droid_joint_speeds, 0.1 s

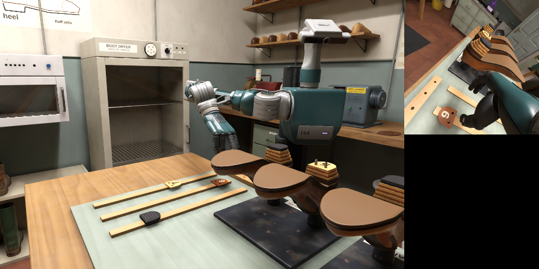R joints 78 124 -71 134 119 -59 -29, 286 -344 946, 1 1 -100, 81 59 1, 56, tips 15 11 125, 23 82 125, 6 83 125, -10 40 66, -21 39 59. Torso joints 582. Base. Camera 1098 -396 1208, -97 -2 -23, -3 100 1

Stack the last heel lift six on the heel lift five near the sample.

[0.07, 0.14, -0.76, 0.00, -0.24, 0.38, -0.44, 0.42, 0.000, 0.000, 0.000, 0.000, 0.000, 0.000, 0.000, 0.000, 0.000, 0.000, 0.000, 0.000, 0.000, 0.000, 0.000, 0.002, 0.000, 0.000, 0.00]
